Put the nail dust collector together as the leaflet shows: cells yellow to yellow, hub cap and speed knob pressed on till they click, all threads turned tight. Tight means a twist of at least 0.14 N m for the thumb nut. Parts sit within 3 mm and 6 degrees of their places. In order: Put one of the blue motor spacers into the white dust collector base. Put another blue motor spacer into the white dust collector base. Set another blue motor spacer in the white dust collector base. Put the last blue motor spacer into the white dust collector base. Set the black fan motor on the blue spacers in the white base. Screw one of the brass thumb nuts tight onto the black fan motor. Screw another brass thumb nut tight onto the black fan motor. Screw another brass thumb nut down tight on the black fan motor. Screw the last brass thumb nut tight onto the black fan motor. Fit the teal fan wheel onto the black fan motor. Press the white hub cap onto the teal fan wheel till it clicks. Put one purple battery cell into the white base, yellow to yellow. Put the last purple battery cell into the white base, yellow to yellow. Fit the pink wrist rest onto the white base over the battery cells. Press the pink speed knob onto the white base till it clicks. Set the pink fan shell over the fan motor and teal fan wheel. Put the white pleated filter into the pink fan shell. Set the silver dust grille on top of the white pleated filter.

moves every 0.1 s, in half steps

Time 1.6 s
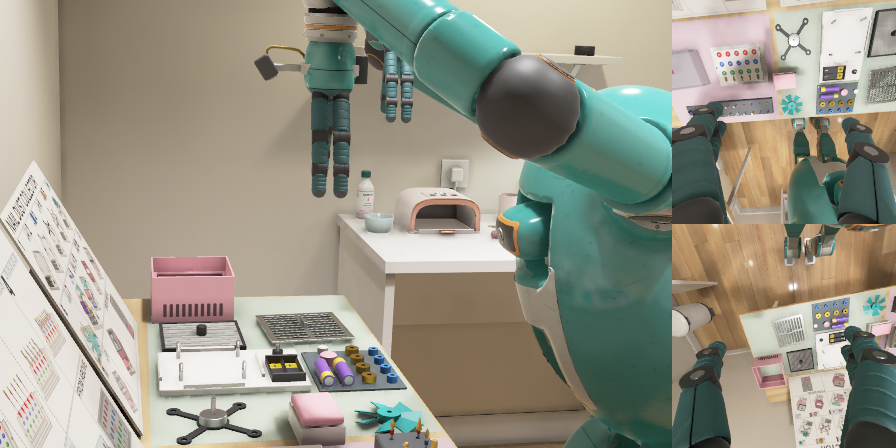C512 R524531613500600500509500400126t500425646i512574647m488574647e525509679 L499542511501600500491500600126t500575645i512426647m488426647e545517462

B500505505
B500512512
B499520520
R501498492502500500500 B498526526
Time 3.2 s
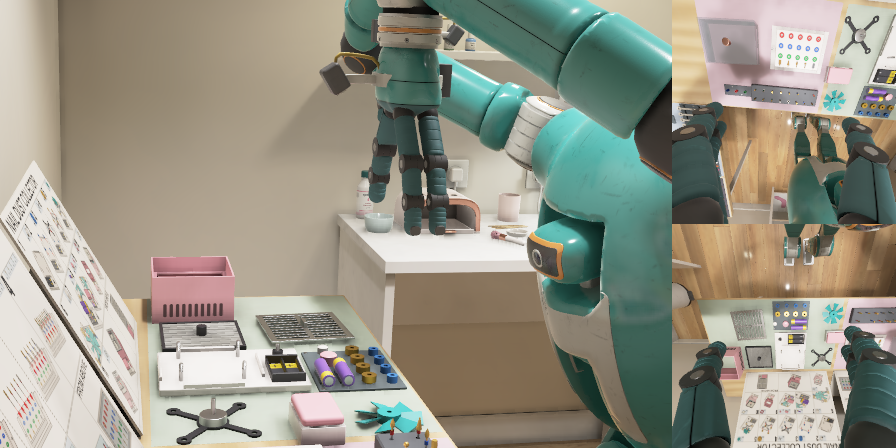C512 R524531573500600500526500403126t500425646i512574647m488574647e514509639 L518542468501600500474500597126t500575645i512426647m488426647e571517429

hold
hold
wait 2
E496502
E476510
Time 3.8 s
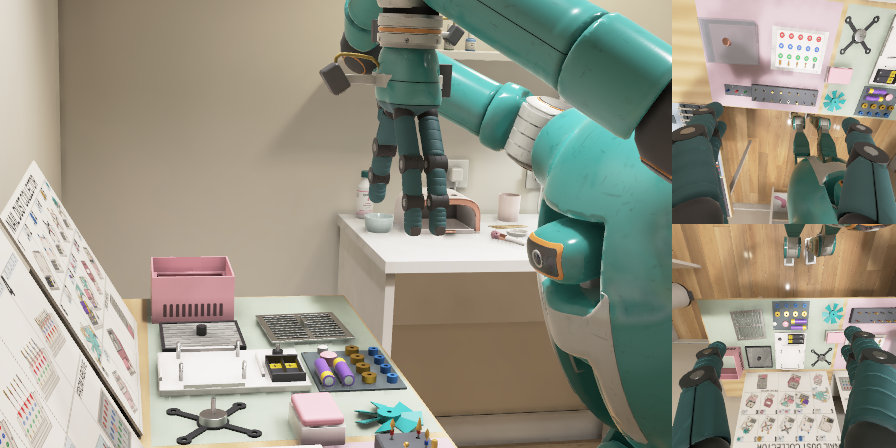C512 R524531573500600500526500403126t500425646i512574647m488574647e514509639 L518542468501600500474500597126t500575645i512426647m488426647e571517429

E447521
E423531
E418534
E436526
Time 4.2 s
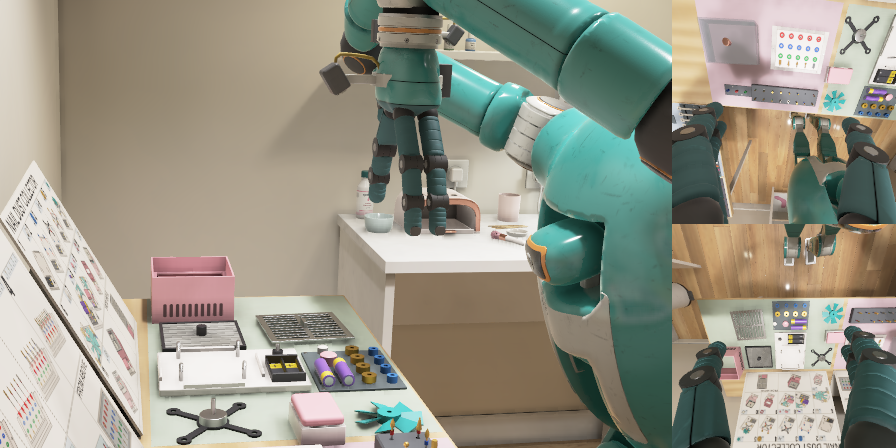C512 R524531573500600500526500403126t500425646i512574647m488574647e514509639 L518542468501600500474500597126t500575645i512426647m488426647e571517429

hold
hold
hold
hold
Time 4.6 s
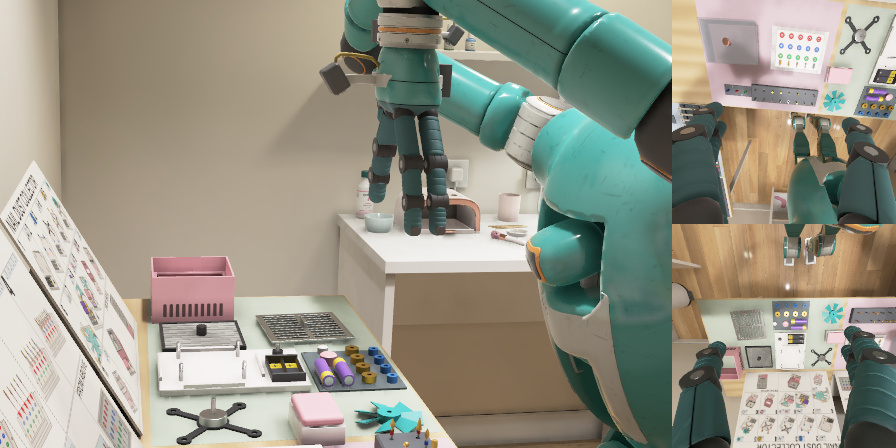C512 R524531573500600500526500403126t500425646i512574647m488574647e514509639 L518542468501600500474500597126t500575645i512426647m488426647e571517429

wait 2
Rt500501500i500499500m500499500
Rt500509500i500491500m500491500 L508500497
Rt500512500i500488500m500488500e506492506 L518500493e521490490
R500500500500498500500t500511500i500489500m500489500 L533500485e541484483
Rt500508499i500490499m500490499e509488507 L549500480e558480478
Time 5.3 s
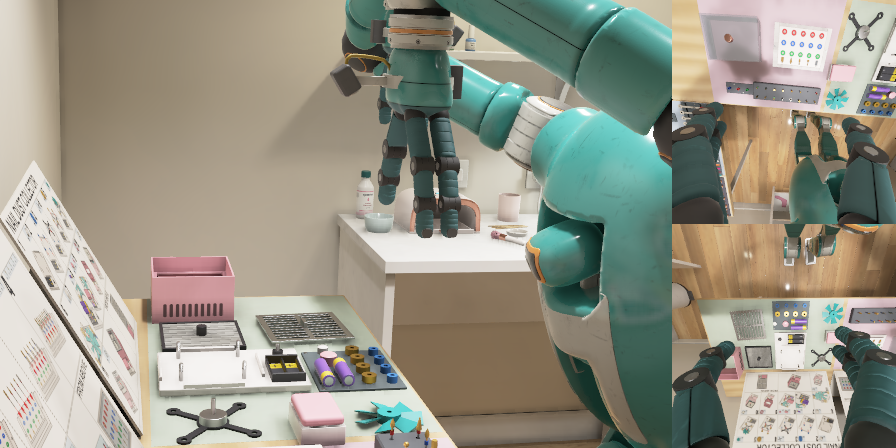C512 R524532573500600500526500404109t500436646i512562647m488562647e515508639 L521542467501600500474500597126t500575645i512426647m488426647e575516427

R500500500500498500500t500506500i500489500m500489500 L562500475e572480475
Rt500506500i500489500m500489500e511486507 L570500473
Rt500506500i500488500m500488500 L566500473
R500498500500498500500t500507500i500489500m500489500e511486507 L555500478
